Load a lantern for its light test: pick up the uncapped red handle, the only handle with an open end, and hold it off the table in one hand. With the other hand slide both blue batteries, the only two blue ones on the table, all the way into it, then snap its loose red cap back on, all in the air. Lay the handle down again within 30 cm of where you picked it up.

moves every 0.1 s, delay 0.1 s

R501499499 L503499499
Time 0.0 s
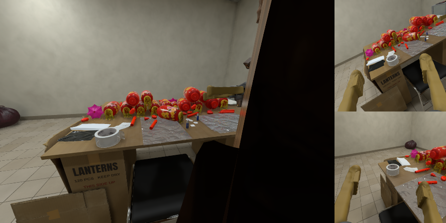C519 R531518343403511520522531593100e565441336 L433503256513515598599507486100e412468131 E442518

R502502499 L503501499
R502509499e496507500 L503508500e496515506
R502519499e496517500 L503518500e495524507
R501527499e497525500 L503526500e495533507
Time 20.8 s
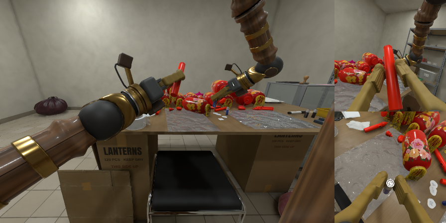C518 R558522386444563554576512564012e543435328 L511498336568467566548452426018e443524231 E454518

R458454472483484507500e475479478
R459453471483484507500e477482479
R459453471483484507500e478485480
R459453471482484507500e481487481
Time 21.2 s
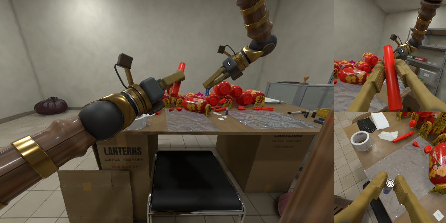C518 R543507377431566531562531572012e536425320 L511498336568467566548452426018e443524231 E454518

R458453471482484507500e483490483
R458453471482484508500e492487483
R458452471483484508500e501484483
R460455470484484507500e509482484
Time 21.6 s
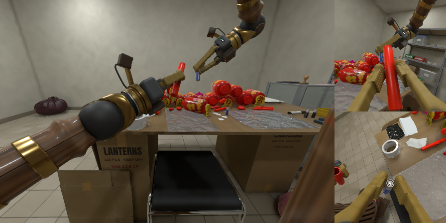C518 R529491368423564505546550574012e532419312 L511498336568467566548452426018e443524231 E454518

R462461470485485507500e509486487
R469475471488488505500e509490491
R479494474e505496496
R489505480
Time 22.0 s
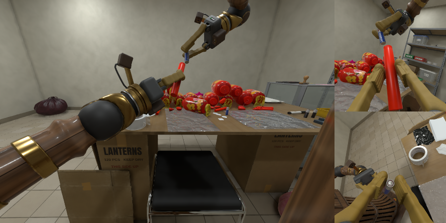C518 R515478357420556480529566569012e537410304 L511498336568467566548452426018e443524231 E454518

R496507488
hold
hold
hold
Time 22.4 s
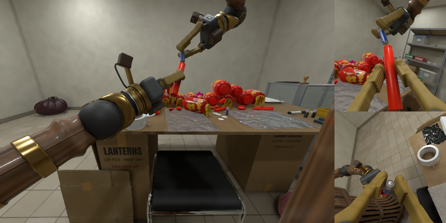C518 R513480354419555478527567569012e537409303 L511498336568467566548452426018e443524231 E454518

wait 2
R501500498
R501501495
R501502493501499499500
R502502492
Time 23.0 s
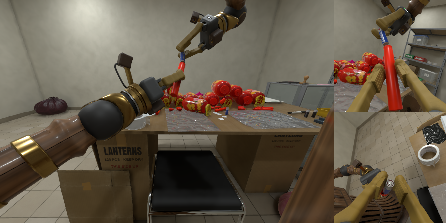C518 R513480353419555478527567569012e537409303 L511498336568467566548452426018e443524231 E454518

R501503493
R501503495
R500503496
hold
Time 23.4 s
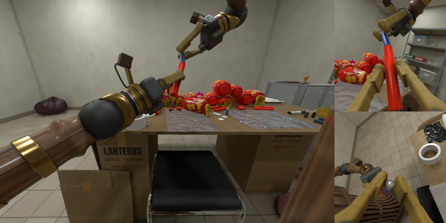C518 R513481351420556477527567570012e537409302 L511498336568467566548452426018e443524231 E454518

R499501498
R499500499
R500500499501502502500
R501500498502504504500
